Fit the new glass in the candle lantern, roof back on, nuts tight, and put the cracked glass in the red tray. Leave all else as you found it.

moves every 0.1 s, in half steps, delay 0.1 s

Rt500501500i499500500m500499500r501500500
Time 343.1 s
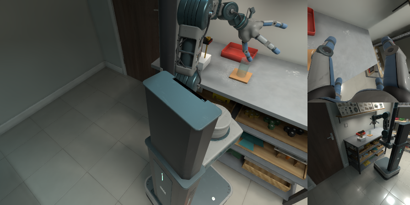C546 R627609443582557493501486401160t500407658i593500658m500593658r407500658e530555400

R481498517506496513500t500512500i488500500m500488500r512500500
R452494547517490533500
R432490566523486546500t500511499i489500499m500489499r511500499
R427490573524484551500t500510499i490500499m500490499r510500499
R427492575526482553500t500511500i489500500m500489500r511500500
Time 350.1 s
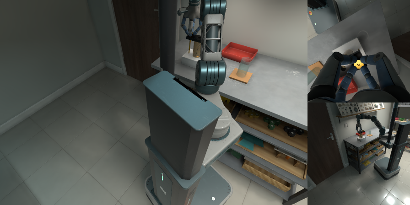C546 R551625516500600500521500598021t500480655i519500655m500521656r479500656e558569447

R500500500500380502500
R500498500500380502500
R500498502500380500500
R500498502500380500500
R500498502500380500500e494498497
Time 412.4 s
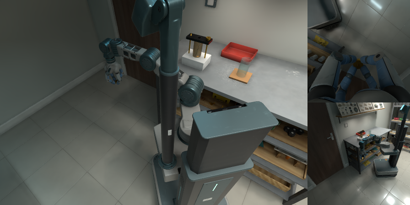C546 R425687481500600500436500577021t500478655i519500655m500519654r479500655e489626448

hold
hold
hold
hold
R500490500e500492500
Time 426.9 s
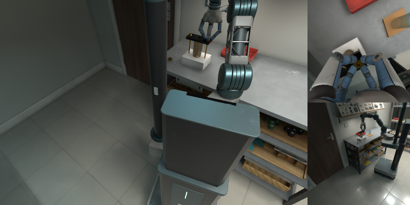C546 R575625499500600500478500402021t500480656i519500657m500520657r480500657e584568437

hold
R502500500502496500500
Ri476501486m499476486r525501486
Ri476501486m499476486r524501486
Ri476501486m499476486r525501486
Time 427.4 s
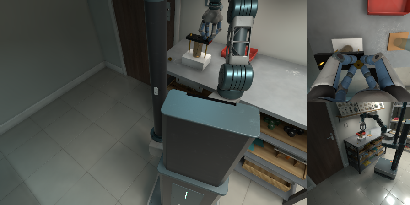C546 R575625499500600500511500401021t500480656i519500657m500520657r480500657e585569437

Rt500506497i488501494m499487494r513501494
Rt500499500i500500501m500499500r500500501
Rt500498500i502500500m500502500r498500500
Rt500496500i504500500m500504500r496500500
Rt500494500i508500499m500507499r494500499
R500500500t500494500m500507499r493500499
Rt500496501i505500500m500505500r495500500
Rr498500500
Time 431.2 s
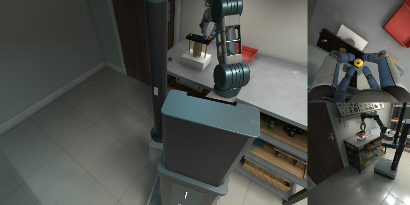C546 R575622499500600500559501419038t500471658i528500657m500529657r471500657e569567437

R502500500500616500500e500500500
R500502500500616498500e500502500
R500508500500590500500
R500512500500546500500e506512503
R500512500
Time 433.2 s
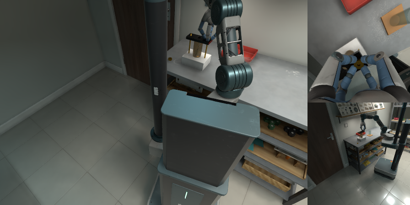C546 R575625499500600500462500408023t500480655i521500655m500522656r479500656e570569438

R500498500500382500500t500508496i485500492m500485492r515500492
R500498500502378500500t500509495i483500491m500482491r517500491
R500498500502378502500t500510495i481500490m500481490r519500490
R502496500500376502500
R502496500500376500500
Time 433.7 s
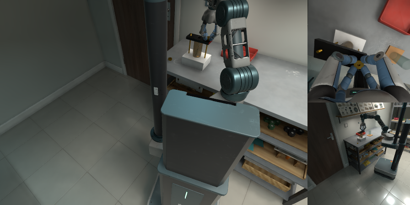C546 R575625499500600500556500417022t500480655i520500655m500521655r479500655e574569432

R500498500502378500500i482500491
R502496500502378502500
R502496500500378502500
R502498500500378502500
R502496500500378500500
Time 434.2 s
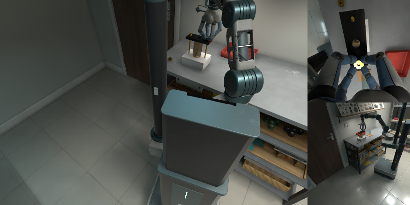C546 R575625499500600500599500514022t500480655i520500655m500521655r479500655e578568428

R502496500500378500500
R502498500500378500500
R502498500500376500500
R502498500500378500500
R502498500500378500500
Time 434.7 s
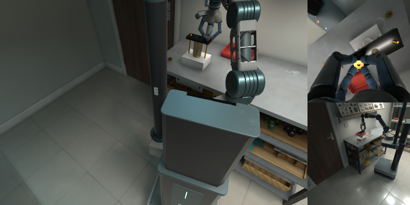C546 R575625498500600500530500595022t500480655i520500655m500521655r479500655e583569427

R502498500500378500500
R502498500500378500500
R502498500500378500500
R502498500500378502500
R502498502500378500500
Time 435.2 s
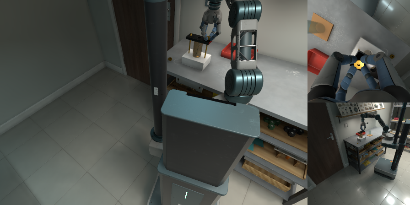C546 R575625498500600500427500569022t500480655i520500655m500521655r479500655e585569430

R502498502500378500500
R502498500500378500500
R502498502498378500500
R502498502500378500500
R500498502500378500500
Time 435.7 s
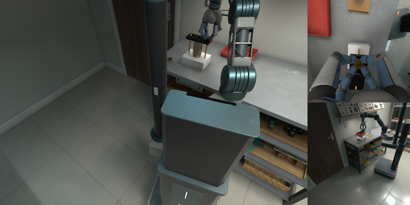C546 R575625499500600500406500465022t500480655i520500655m500521655r479500655e585568435

R500498500500378500500i481500489e497500506
R500498500500378498500e499498496
R500496500502386500500
R500498500500428500500
R500498500500474500500
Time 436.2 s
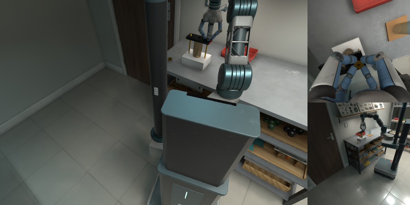C546 R575625499500600500488500401022t500480655i520500655m500521655r479500655e584568438

hold
hold
hold
R500496500500500500500
hold
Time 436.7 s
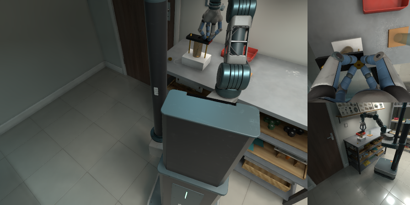C546 R575625499500600500500500400022t500480655i520500655m500521655r479500655e584568438

hold
Rt500507497i486500493m500486493r514500493
Rt500502499i495500498m500495498r505500498
Rt500499500i501500500m500501500r499500500
R500496500t500497500i503500500m500503500r497500500
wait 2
R500500500500508500500
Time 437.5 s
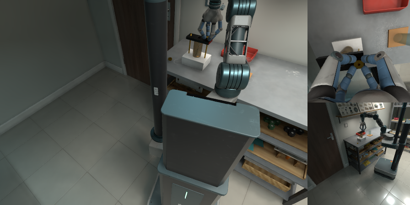C546 R575624499500600500500500400028t500477655i523500656m500524656r476500656e583568438

R500494500500546500500t500497501i503500501m500502501r498500501
R500488500500588500500t500496501i504500501m500503501r497500501
R500488498500610500500t500496501m500503501r496500501
R500492498500614500500t500497501i503500501m500503501r497500501e503494472
R502496500500614500500i502500501
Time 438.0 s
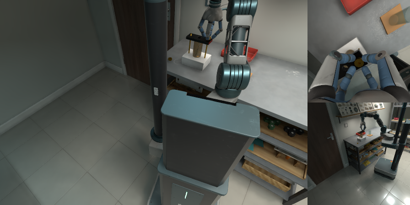C546 R575622499500600500449500414034t500473656i526500656m500526657r474500657e583566435

R502498500500614500500t500499501
R500498502500614498500
R500498500500614498500
R500498498500614500500
R500500500500612500500
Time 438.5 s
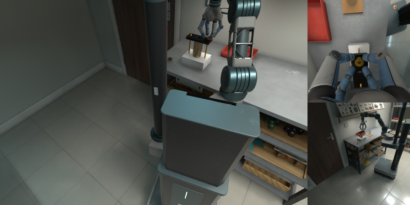C546 R575622499500600500400500501037t500472657i528500657m500528657r472500657e583566430

R498500502500612500500
R500498500500614500500
R500498500500612498500e491504490
R500498502500608498500e496514497
R500498500500610500500
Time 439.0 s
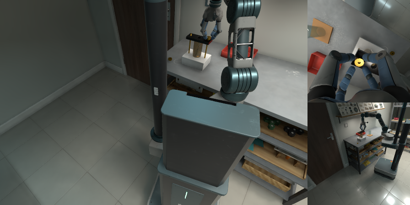C546 R575622499500600500451500587037t500472657i528500657m500528657r472500657e581564427

R500498500500612500500
R500502502500614500500
R500502500500614500500e476494510
R500502498500614498500
R498502500500612498500
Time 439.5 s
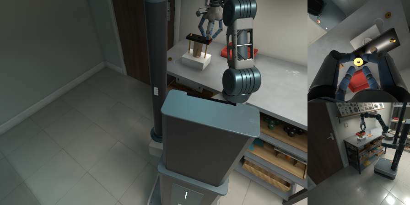C546 R575622499499600500550501587037t500472657i528500657m500528657r472500657e578566429

R500502498500612498500
R502502498500612498500
R500502500500614498500
R498502500498614500500
R500502500498614500500
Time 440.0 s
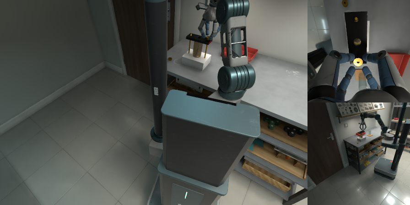C546 R575622499500600501600500501037t500472657i528500657m500528657r472500657e572566433

R500502500498612500500
R498500500500612498500e486498512
R498500498500614498500e496498499
R500500498498614500500e498498498
R502502500498614500500e500500500
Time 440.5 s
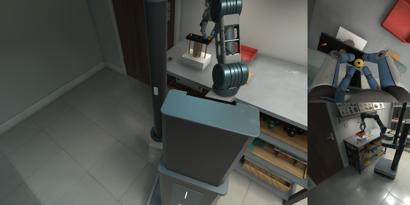C546 R575622499500600500551500414037t500472657i528500657m500528657r472500657e568566437

R500502502500614500500e502502500
R500502498500608498500e497504504
R500508498500572500500
R500514502
R500512500500504500500
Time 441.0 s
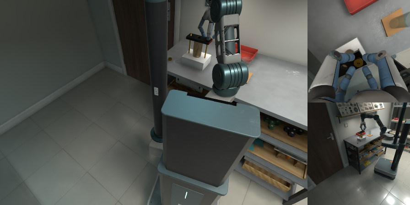C546 R575623499500600500462500408037t500472657i528500657m500528657r472500657e568566438

hold
hold
hold
hold
hold
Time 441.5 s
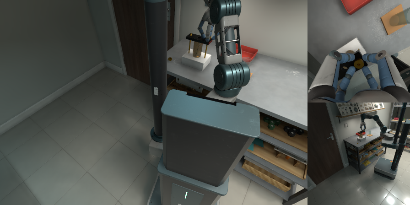C546 R575624499500600500460500408037t500472657i528500657m500528657r472500657e568568439

hold
hold
R500502500
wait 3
Rt500511500i490500500m500490500r510500500
Rt500503499i496500499m500495499r505500499
Rt500503500i498500500m500497500r503500500
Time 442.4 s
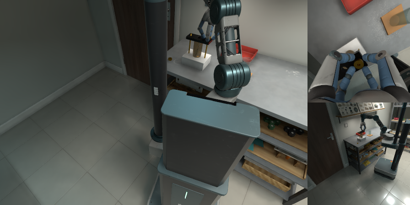C546 R575624499500600500460500408034t500473658i527500657m500527657r473500657e568568439

Rt500501500i495500500
Rt500499500i496500500
Rt500499500i496500500
Rt500503499i496500498m500495498r505500498
Rt500509497i489500495m500488495r512500495
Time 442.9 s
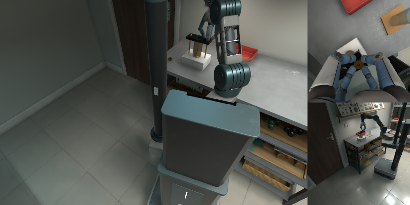C546 R575624499500600500460500408029t500476657i521500658m500524657r476500657e568568439

Rt500513494i482500490m500482491r519500491
Rt500510495i484500491m500484492r517500492
R500498500500478500500t500509496m500485493e511498486
R500498500500432500500i485500492
R500498500500394500500t500510495i482500491m500483491r517500491
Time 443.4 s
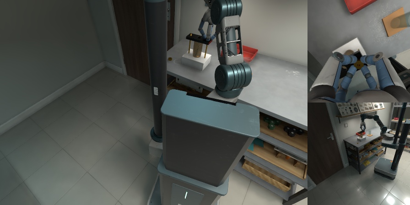C546 R575625499500600500472500404022t500480656i520500656m500521656r479500657e569568438

R500498502500380500500t500512494i480500489m500481490r520500489
R500498500502376502500t500513493i478500488m500478488r522500488
R500496500502378502500t500513494
R500496500502378500500
R500496500500378500500
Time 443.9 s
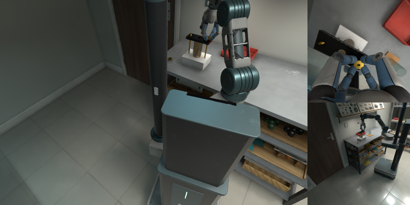C546 R575625499500600500572499431021t500480656i519500656m500521656r479500656e574568432

R500496500500378502500
R500496500500380502500
R500496500502380502500
R500496500500378502500
R500496500500378500500
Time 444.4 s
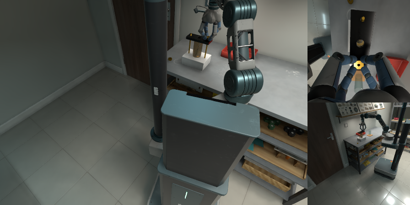C546 R575625499500600500594500534021t500480656i519500656m500521656r479500656e579568428

R500496500500380500500e520504501
R502496500500380500500
R502498500500378500500
R500498500502378500500
R500498500500378502500
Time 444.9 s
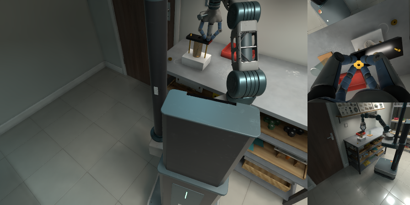C546 R575624498501600500510500599021t500480656i519500656m500521656r479500656e583570428

R502498500500380502500
R500498502500380500500
R502496500500378500500
R502498502500378500500
R500498502500380500500
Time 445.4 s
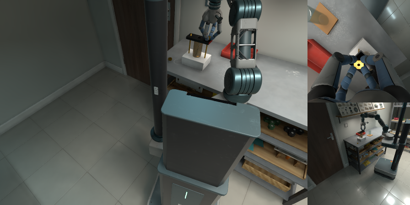C546 R575624498500600500415500552021t500480656i520500656m500521656r479500656e585569431

R500496502500380500500
R500498502498378500500
R500498502500378500500
R500498502500380500500
R500498500500380500500e493496507
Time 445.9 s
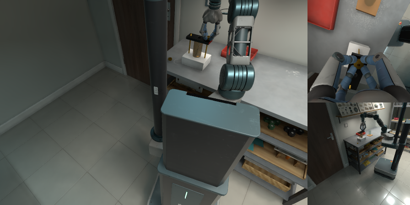C546 R575624499500600501415500447021t500480656i520500656m500521656r479500656e585568436

R500498502498378500500e492496499
R500498500500378500500e496498497
R500498500500400500500
R500494500500448500500
R500492500500484500500i479501488m501479488r522501488
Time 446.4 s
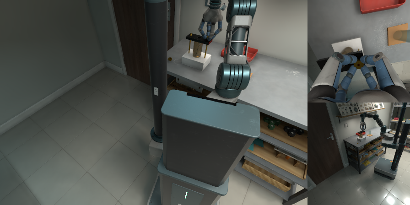C546 R575624499500600500498500400021t500480656i519500656m500521656r479500656e584568438

R498494500t500511495i481501490m501481491r519501490
R500498500t500508496i486501493m501486493r515501493
Ri486501493m501486493r515501493
Ri486501493m501485493r515501493
R500498500500506500500i485501493m501485493r515501492
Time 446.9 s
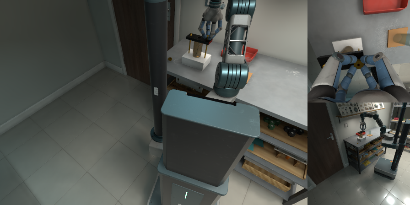C546 R575623499500600500501500400022t500480656i520500657m500521656r479500657e583567438

R500486500500540500500i485501493m501485493r515501492
R501470496500580500500i485501493m501485493r515501492
R511464473500602500500t500510495i483501491m501483491r518501491
R521466447500606498500t500512495i481501490m501481490r520501490e508470426
R535480425500600498500t500513494i478501488m501478488r522501488e539484415
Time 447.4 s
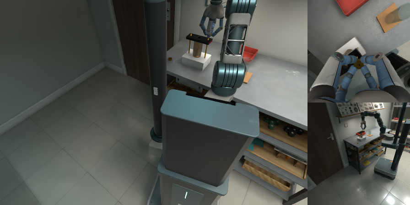C546 R576618495500600500446500416022t500480656i520500657m500521656r479500656e580562432

R539496411500592500500i479501488m502478488r522501488
R536516417500590502500i479501488m502478488r522501488
R528538430500590502500i479501488m502478488r522501488e550532444
R522560443500592502500i479501488m502478488r522501488e539552462
R515588460500598502500i479501488m502478488r522501488
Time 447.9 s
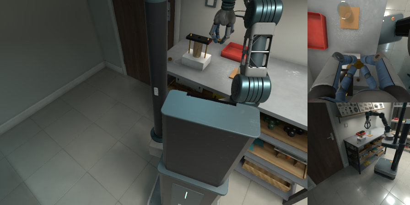C546 R585620476501600501401501487021t500480656i519500656m500521656r479500656e592563412

R509610473498602502500i479501488m502478488r522501488
R503624482498604502500i479501488m502478488r522501488
R502626488500606502500i479501488m502478488r522501488
R504626488502606500500i479501488m502478488r522501488
R506618489502600500500i479501488m502478488r522501488
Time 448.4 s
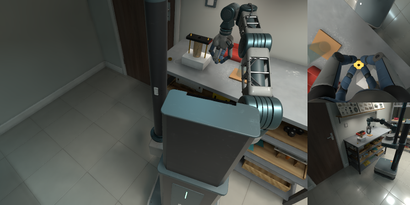C546 R587650470500600499432501573021t500480656i519500656m500521656r479500656e592590405

R504602490502580500500i479501488m502478488r522501488
R503578494502556500500i479501488m502478488r522501488
R501552496500528500500i479501488m502478488r522501488
R500532498i479501488m502478488r522501488
R500514500t500510495i483501491m502483491r518501491
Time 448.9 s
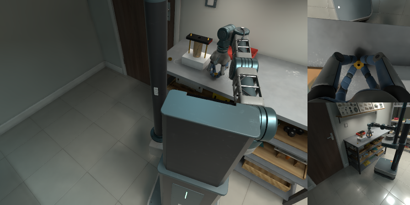C546 R588671468500600500479500598021t500480656i519500656m500521656r479500656e588614401

Rt500508496i486501493m502485492r515501492
Ri486501493m502485492r515501492
Ri486501493m502485493r515501493
Rt500508497i487501494m502486494r514501494
Rt500503498i494501497m501494497r506501497
Rt500499500i501500500m500501500r499500500
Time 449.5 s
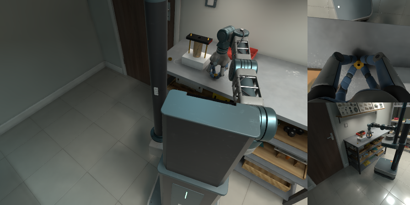C546 R588672468500600500478500598022t500480656i520500657m500521656r479500656e588616401

Rt500497500i503500500m500503500r498500500
Rt500496500i504500500m500504500r496500500
Rt500486500i515500500m500513500r487500500
Rt500475501i526500500m500525500r475500500
Rt500466501i535500500m500534500r466500500
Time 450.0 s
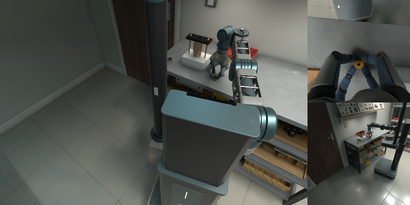C546 R588672468500600500478500598033t500474656i525500657m500526657r473500657e588616401

Rt500473500i528500500m500528500r472500500
Rt500484500m500517500r483500500
hold
hold
hold
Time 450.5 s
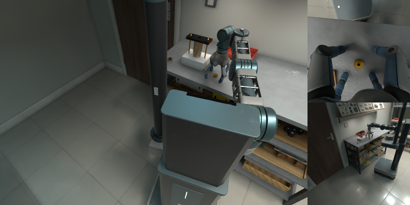C546 R588672468500600500478500598103t500439657i561500657m500561657r439500657e588616401

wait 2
R500496502
R500492502
R500474500
R500452500
R497422506500518500500
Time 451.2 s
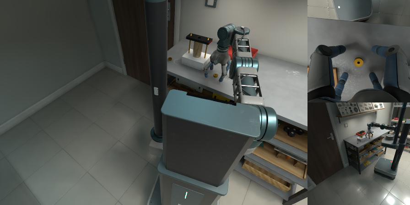C546 R588668468500600500478500598103t500438657i561500657m500561657r439500657e588613401

R494398511500544500500
R492382513500560500500
R492376513500564500500
R491376515500562500500
R489380516500560500500
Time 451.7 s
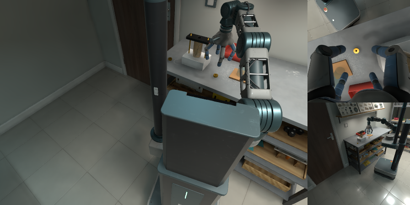C546 R586640471500600500522500598103t500438657i561500657m500561657r439500657e588587401

R483392528500560500500
R475408542498562498500
R459434562498562498500
R446456580500562500500
R439480595500562500500e463500601
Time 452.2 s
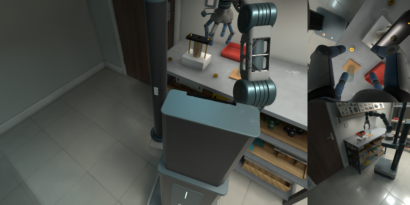C546 R580617481500600500572500570103t500438657i561500657m500561657r439500657e586565408

R435496607498562500500e453500610
R432508602500562498500
R445518586500564498500
R468518556502548498500
R485512528
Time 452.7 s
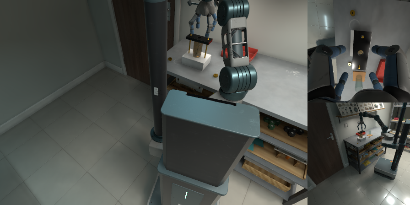C546 R565617505500600499598501519103t500438657i561500657m500561657r439500657e575569435

hold
R502498498
R500500500500500500500
hold
R500500500
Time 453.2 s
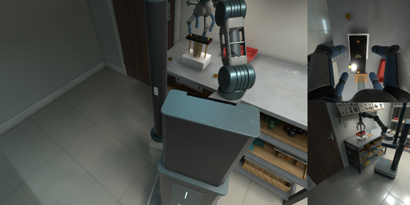C546 R563618507500600500599500515103t500438657i561500657m500561657r439500657e574570438

R500506500t500501500i499500500m500499500r501500500
R500532500t500506500i491500500m500491500r509500500
R498556500t500501500i499500500m500499500r501500500
R498554500t500507499i488500499m500489499r511500499
R500540498t500499500i502500500m500502500r498500500e511514496
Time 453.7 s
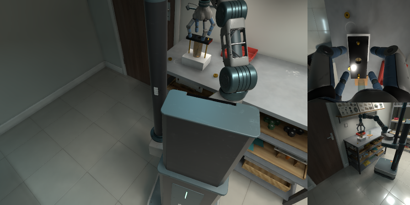C546 R563625507500600500599500515096t500442657i557500657m500557657r443500657e575571437

R500520498
hold
Rt500499500
hold
Rt500501500i499500500m500499500r501500500
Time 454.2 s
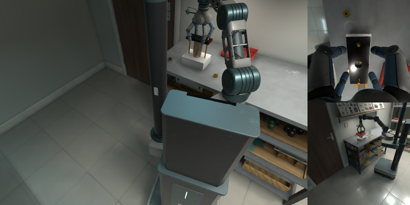C546 R563629507500600500599500515098t500441657i558500657m500558657r442500657e576574437

Rt500512500i488500500m500488500r512500500
hold
Rt500512500i488500500m500488500r512500500
R500500500t500503499i494500499m500494499r506500499
Rt500511497i482500496m500481496r518500496
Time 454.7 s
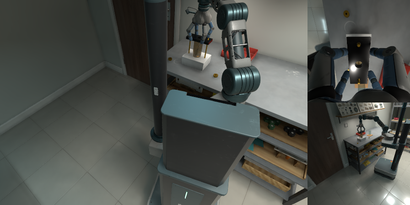C546 R563629507500600500599500515084t500449658i552500658m500552658r448500658e576573437

Rt500519495i470500491m500469491r530500491
R500488500t500520495i469500491m500468491r531500491e492480497
R500470500m500469491e485468495
R498456500
R500450500e476466498
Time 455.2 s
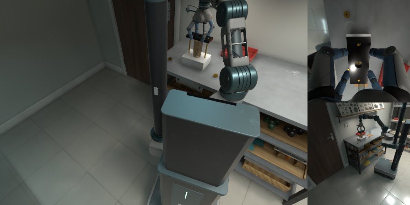C546 R563626507500600500599500515081t500450657i550500657m500550657r450500657e575570436

R511450498500514500500e475458494
R520450491500534500500e486466489
R553462476500550500500
R594480461500556500500
R611498454500556498500
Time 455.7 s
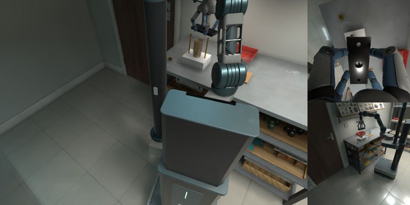C546 R571614504500600500599500488081t500450657i550500657m500550657r450500657e572563434

R609508455498556498500
R592526461498558500500
R574550468500558500500
R555576477500556500500
R535598486500556500500
